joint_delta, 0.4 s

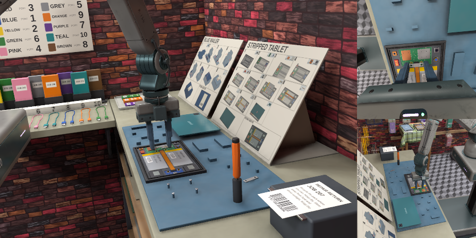R joints -5 47 18 110 -30 27 -49, 509 159 32, 0 0 -100, 100 6 0, 36. Torso joints 571. Base. Camera 406 -747 359, 17 95 -28, 98 -19 -8

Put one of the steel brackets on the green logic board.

R495506495500497492504498 B500500500
